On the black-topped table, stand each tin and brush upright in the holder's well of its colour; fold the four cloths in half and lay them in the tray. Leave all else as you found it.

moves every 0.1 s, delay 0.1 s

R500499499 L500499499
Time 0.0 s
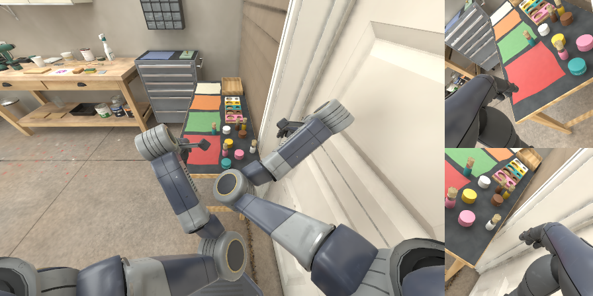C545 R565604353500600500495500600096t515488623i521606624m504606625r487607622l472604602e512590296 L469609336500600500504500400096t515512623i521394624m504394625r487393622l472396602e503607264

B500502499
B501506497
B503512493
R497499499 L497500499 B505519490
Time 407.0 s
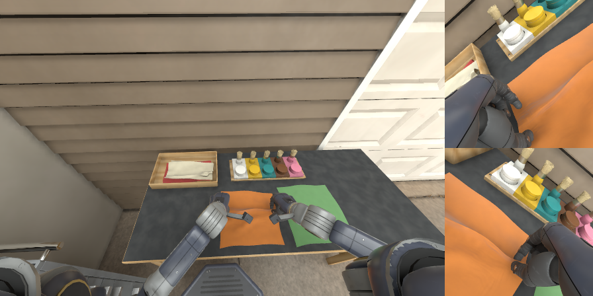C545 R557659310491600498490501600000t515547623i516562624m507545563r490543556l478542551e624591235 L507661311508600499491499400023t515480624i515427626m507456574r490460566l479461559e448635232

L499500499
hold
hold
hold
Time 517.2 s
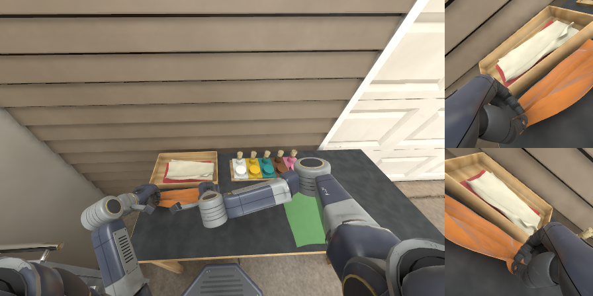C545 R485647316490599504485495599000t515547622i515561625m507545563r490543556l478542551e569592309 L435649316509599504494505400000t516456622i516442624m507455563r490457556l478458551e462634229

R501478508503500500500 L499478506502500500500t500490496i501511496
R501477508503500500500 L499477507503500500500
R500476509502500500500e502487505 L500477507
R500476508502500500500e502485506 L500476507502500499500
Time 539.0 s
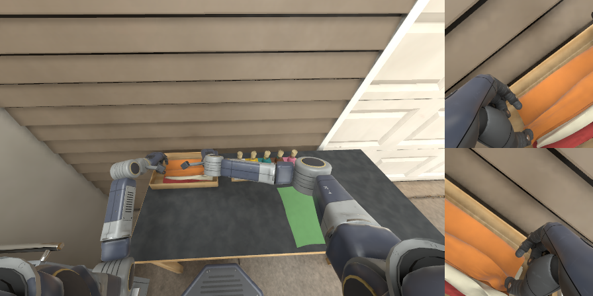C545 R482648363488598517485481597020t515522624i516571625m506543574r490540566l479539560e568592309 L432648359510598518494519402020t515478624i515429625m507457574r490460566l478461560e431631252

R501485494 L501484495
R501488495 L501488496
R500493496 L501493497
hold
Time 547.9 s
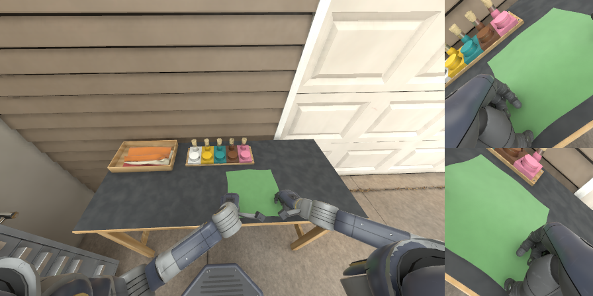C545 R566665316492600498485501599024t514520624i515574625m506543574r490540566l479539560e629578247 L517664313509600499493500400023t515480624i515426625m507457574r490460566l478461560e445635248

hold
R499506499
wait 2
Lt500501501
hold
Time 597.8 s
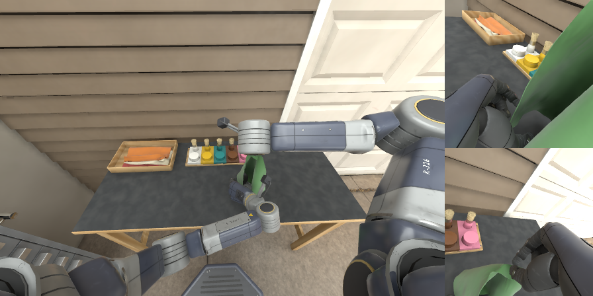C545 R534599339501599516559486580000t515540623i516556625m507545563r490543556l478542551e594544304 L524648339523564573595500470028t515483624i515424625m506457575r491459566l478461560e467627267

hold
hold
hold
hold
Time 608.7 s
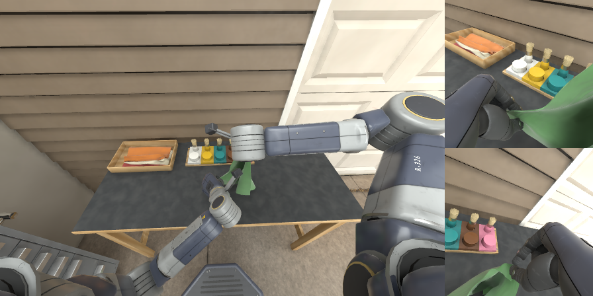C545 R523598338498598518544485589000t515540623i516556625m507545563r490543556l478542551e590543307 L500638335534577554581505442000t506457624i517451625m506455563r490457556l478458551e450635249

R488498497501494501500e496497501 L475489498497509504500
R488499497501494501500 L476487498498509505500
R488500497500494500500 L476486498498510506500
R488500497500494500500 L476485498498510506500
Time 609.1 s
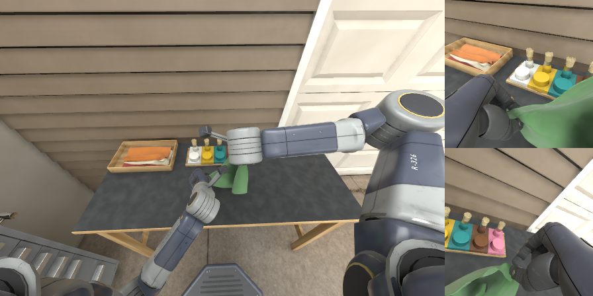C545 R518598337496598519536484592000t515540623i516556625m507545563r490543556l478542551e588542308 L489633334535582546572507431000t506457623i517451625m506455563r490457556l478458551e448636241

R489500497501493501500 L476485498498511506500
R489500497501493500500 L476485498498511506500
R489499497501494500500 L477485498498510506500
R488499497500494500500 L477486498498510506500
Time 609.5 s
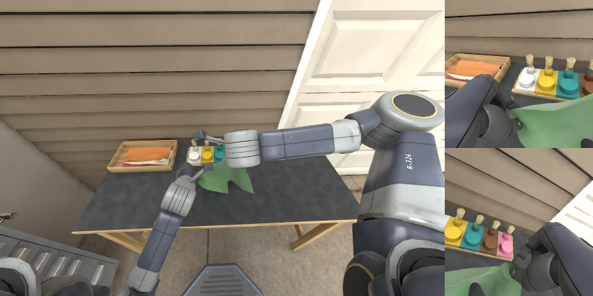C545 R513598337494598519526483595000t515540623i516556625m507545563r490543556l478542551e587543308 L479627333535586537559511420000t506457623i517452625m506455563r490457556l478458551e448636238

R488500497500494501500 L477486499498510505500
R488500497501494501500 L477485499498510505500
R488499497501494500500e495498502 L477486498498509506500
R488499497500494500500e494496501 L478486497498509506500
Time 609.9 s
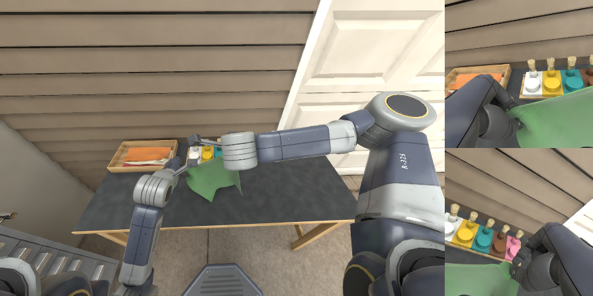C545 R508598336491598519518483597000t515540623i516556625m507545563r490543556l478542551e585544309 L468621333532590529545512412000t506457623i517452625m506455563r490457556l478458551e448636241

R487499497500494500500e494499502 L479486498499509505500
R486500497500494500500 L479485498500509505500
R485500497500494501500 L480485498500509506500
R485500497501495501500 L481486498500508506500
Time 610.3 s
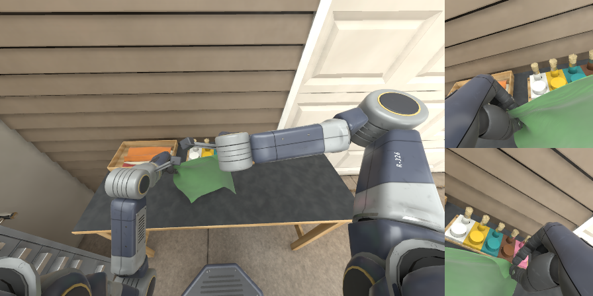C545 R502598335490598518509483598000t515540623i516556625m507545563r490543556l478542551e582544310 L459615332528593524532514406000t506456623i517452624m506455563r490457556l478458551e446635248

R485499497501495500500 L481487498500507505500
R485499497500495500500 L481487498500507505500e485494518
R484499497500495500500 L481486498500508505500
R484499497500495500500e490499503 L481486498500508505500
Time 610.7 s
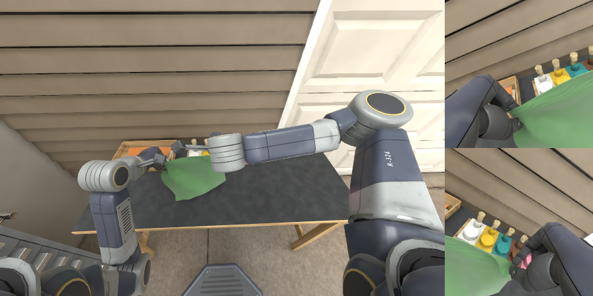C545 R495598334488598517501483598000t516540623i516556625m507545563r490543556l478542551e578544312 L450610331523595521519516403000t505456623i517452624m506455563r490457556l478458551e441633256

R485499497500495500500e490497502 L481486498500508505500
R485499497500495500500 L481487498500507505500
R486500498500495500500 L482487498500507504500
R487500497500495501500 L483488498500506504500
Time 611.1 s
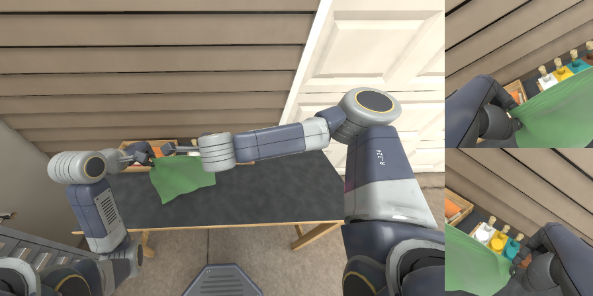C545 R488598333487598516494483598000t516540623i516556625m507545563r490543556l478542551e574544313 L442604331518597518507517402000t505456623i517453624m506455563r490457556l478458551e434629263

R489499497500496501500 L485489498500506504500
R491499498501497500500 L488491498500505503500
R493500498501497500500 L490492498500504503500
R495500498500498500500 L492493499500503502500
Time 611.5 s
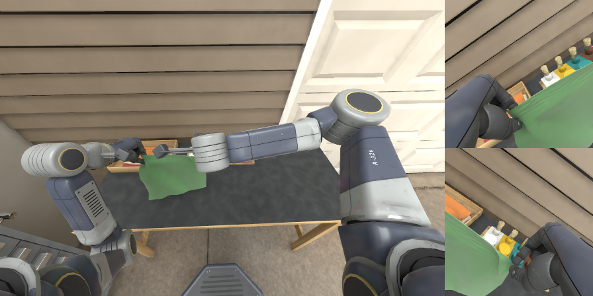C545 R482598332485598516487482598000t516540623i516556625m507545563r490543556l478542551e570545314 L435599330514598517496517402000t505456623i517453624m506455563r490457556l478458551e428625268

R497499499500498500500 L494495499500502502500
R500499499500499500500 L497497499
hold
hold
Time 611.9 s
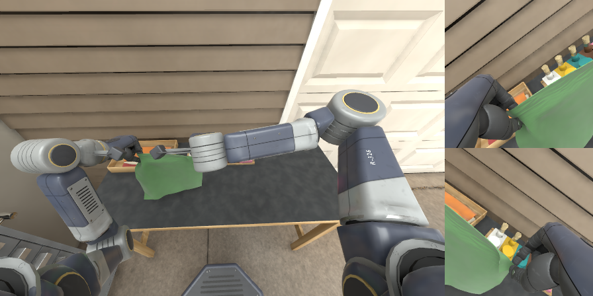C545 R481598332485598515485482597000t516540623i516556625m507545563r490543556l478542551e570546315 L434598330513598516494517402000t505455623i517453624m506455563r490457556l478458551e426624269

hold
hold
hold
hold
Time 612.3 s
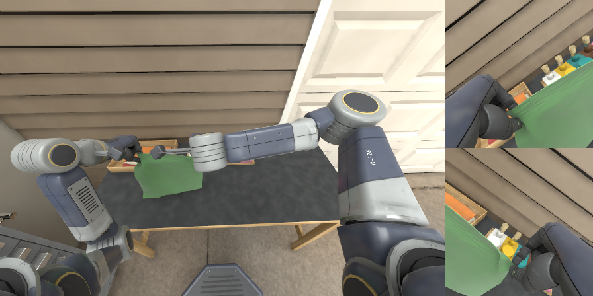C545 R481598332485598515485482597000t516540623i516556625m507545563r490543556l478542551e570546315 L434598330513598516494517402000t505455623i517453624m506455563r490457556l478458551e426624269

hold
hold
hold
hold
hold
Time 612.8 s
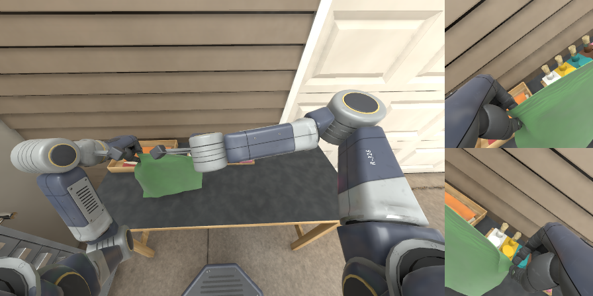C545 R481598332485598515485482597000t516540623i516556625m507545563r490543556l478542551e570546315 L434598330513598516494517402000t505455623i517453624m506455563r490457556l478458551e426624269

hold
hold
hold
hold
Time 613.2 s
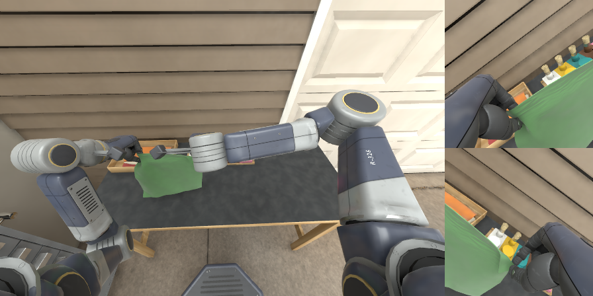C545 R481598332485598515485482597000t516540623i516556625m507545563r490543556l478542551e570546315 L434598330513598516494517402000t505455623i517453624m506455563r490457556l478458551e426624269

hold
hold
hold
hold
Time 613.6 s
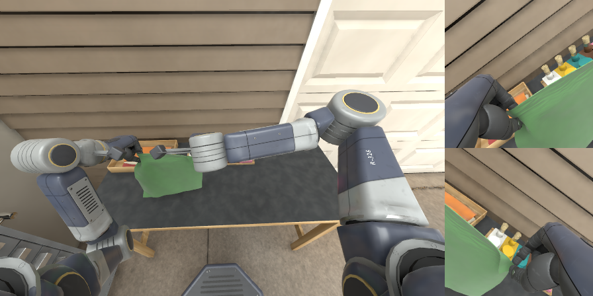C545 R481598332485598515485482597000t516540623i516556625m507545563r490543556l478542551e570546315 L434598330513598516494517402000t505455623i517453624m506455563r490457556l478458551e426624269

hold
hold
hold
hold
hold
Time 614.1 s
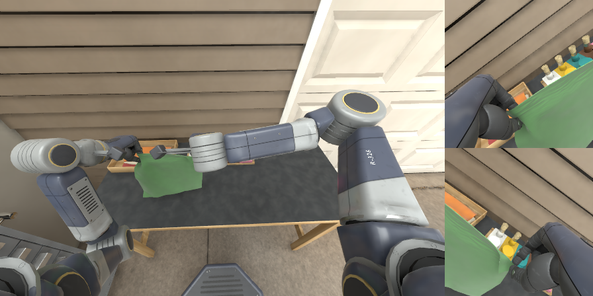C545 R481598332485598515485482597000t516540623i516556625m507545563r490543556l478542551e570546315 L434598330513598516494517402000t505455623i517453624m506455563r490457556l478458551e426624269

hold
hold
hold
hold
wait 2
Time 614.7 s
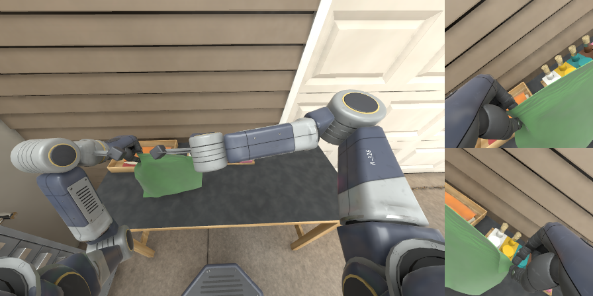C545 R481598332485598515485482597000t516540623i516556625m507545563r490543556l478542551e570546315 L434598330513598516494517402000t505455623i517453624m506455563r490457556l478458551e426624269

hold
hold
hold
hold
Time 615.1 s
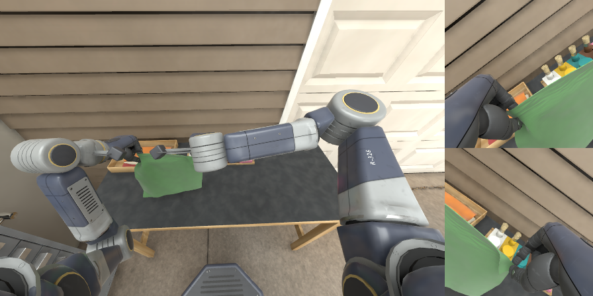C545 R481598332485598515485482597000t516540623i516556625m507545563r490543556l478542551e570546315 L434598330513598516494517402000t505455623i517453624m506455563r490457556l478458551e426624269

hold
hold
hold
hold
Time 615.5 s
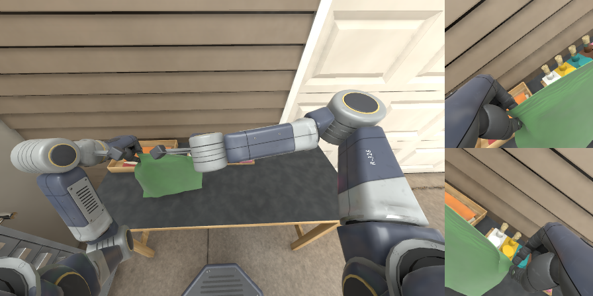C545 R481598332485598515485482597000t516540623i516556625m507545563r490543556l478542551e570546315 L434598330513598516494517402000t505455623i517453624m506455563r490457556l478458551e426624269

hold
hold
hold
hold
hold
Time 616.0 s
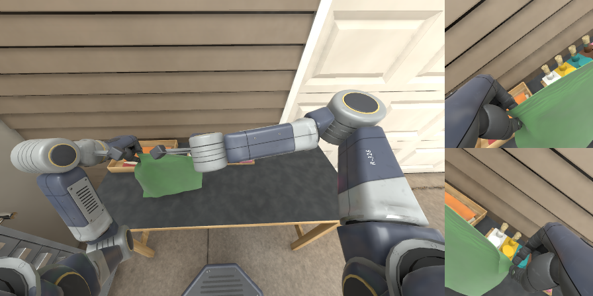C545 R481598332485598515485482597000t516540623i516556625m507545563r490543556l478542551e570546315 L434598330513598516494517402000t505455623i517453624m506455563r490457556l478458551e426624269

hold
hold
Li502513494
hold
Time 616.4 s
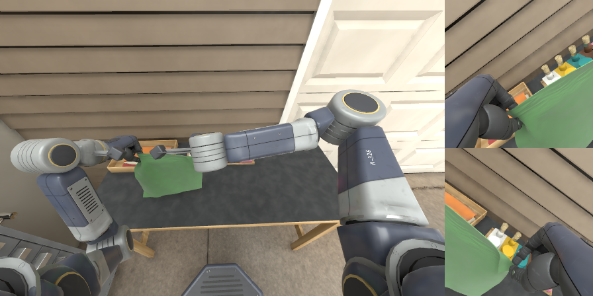C545 R481598332485598515485482597000t516540623i516556625m507545563r490543556l478542551e570546315 L434598330513598516494517402000t505455623i518453624m506455563r490457556l478458551e426624269

hold
hold
hold
hold
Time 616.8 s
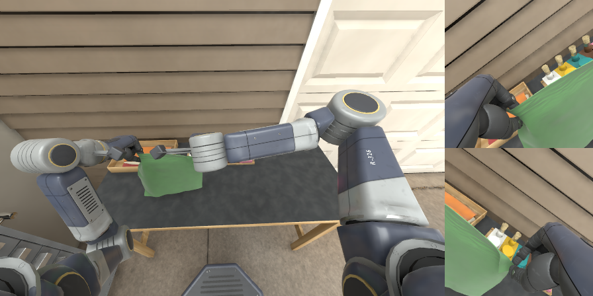C545 R481598332485598515485482597000t516540623i516556625m507545563r490543556l478542551e570546315 L433598330513598516494517402000t507454623i520454624m506455563r490457556l478458551e426624269

hold
hold
hold
hold
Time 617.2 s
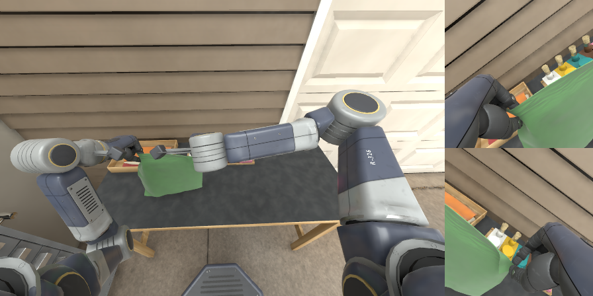C545 R481598332485598515485482597000t516540623i516556625m507545563r490543556l478542551e570546315 L433598330513598516494517402000t507454623i520454624m506455563r490457556l478458551e426624269

hold
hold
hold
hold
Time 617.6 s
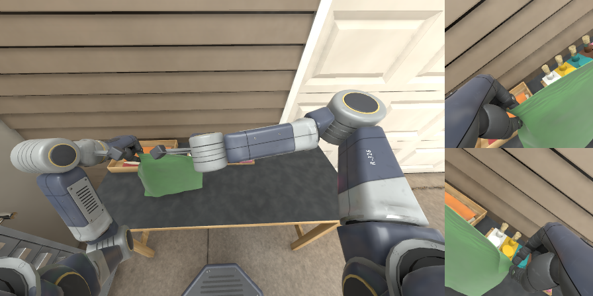C545 R481598332485598515485482597000t516540623i516556625m507545563r490543556l478542551e570546315 L433598330513598516494517402000t507454623i520454624m506455563r490457556l478458551e426624269

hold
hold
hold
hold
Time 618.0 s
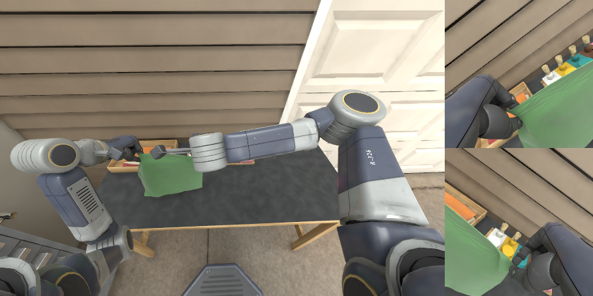C545 R481598332485598515485482597000t516540623i516556625m507545563r490543556l478542551e570546315 L433598330513598516494517402000t507454623i520454624m506455563r490457556l478458551e426624269

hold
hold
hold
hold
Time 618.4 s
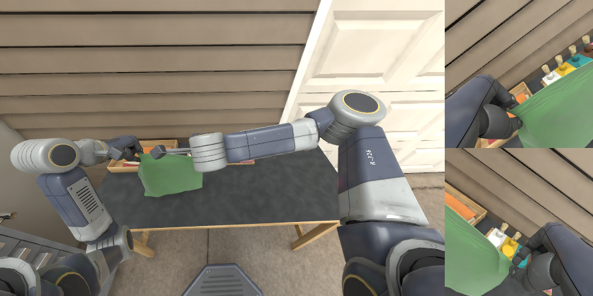C545 R481598332485598515485482597000t516540623i516556625m507545563r490543556l478542551e570546315 L433598330513598516494517402000t507454623i520454624m506455563r490457556l478458551e426624269

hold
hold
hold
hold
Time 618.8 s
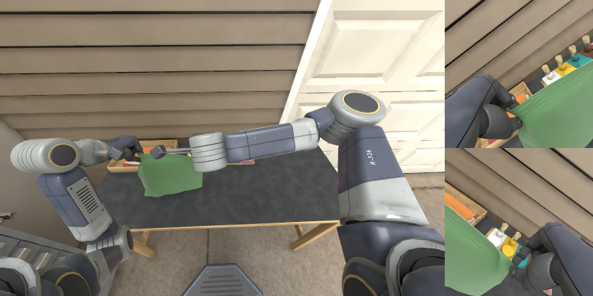C545 R481598332485598515485482597000t516540623i516556625m507545563r490543556l478542551e570546315 L433598330513598516494517402000t507454623i520454624m506455563r490457556l478458551e426624269

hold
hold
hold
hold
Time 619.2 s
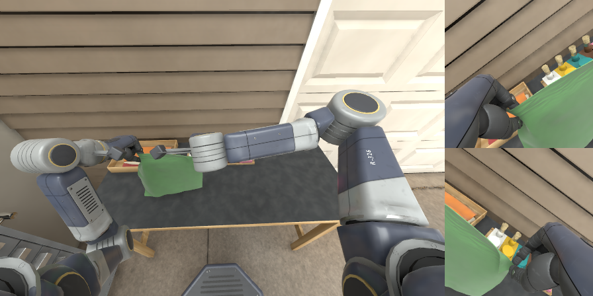C545 R481598332485598515485482597000t516540623i516556625m507545563r490543556l478542551e570546315 L433598330513598516494517402000t507454623i520454624m506455563r490457556l478458551e426624269

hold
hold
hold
R500500499500500501500 L501500499500500499500
